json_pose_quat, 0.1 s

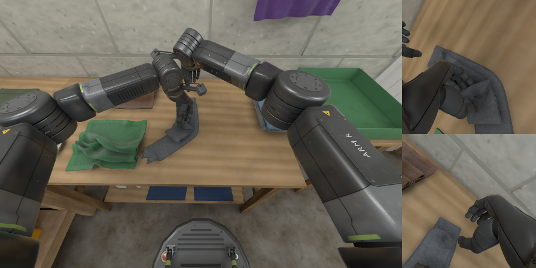R 690 56 882, 0 0 -100, 100 6 0, 41, tips 15 19 125, 21 75 125, 4 74 125, -13 74 121, -27 77 109. L 532 72 821, -36 17 -92, -83 39 40, 35, tips 15 -22 124, 21 -72 126, 4 -72 125, -12 -72 121, -28 -74 110. Base. Head 0 46. Camera 145 1 1272, 59 0 -81, 0 -100 0
{"right": {"position": [0.690, 0.056, 0.882], "rotation": [0.001, -0.684, -0.729, 0.001], "gripper": 0.041, "thumb": [0.015, 0.019, 0.125], "index": [0.021, 0.075, 0.125], "middle": [0.004, 0.074, 0.125], "ring": [-0.013, 0.074, 0.121], "little": [-0.027, 0.077, 0.109]}, "left": {"position": [0.532, 0.072, 0.821], "rotation": [0.112, 0.523, -0.827, -0.172], "gripper": 0.035, "thumb": [0.015, -0.022, 0.124], "index": [0.021, -0.072, 0.126], "middle": [0.004, -0.072, 0.125], "ring": [-0.012, -0.072, 0.121], "little": [-0.028, -0.074, 0.110]}, "base": [0.000, 0.000, 0.000], "head": [0.001, 0.799]}

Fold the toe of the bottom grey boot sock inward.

{"right": {"position": [0.689, 0.056, 0.882], "index": [0.021, 0.076, 0.125], "ring": [-0.013, 0.075, 0.121]}, "left": {"position": [0.523, 0.078, 0.850], "rotation": [0.076, 0.506, -0.849, -0.126], "ring": [-0.012, -0.073, 0.121], "little": [-0.028, -0.074, 0.109]}, "head": [-0.002, 0.798]}
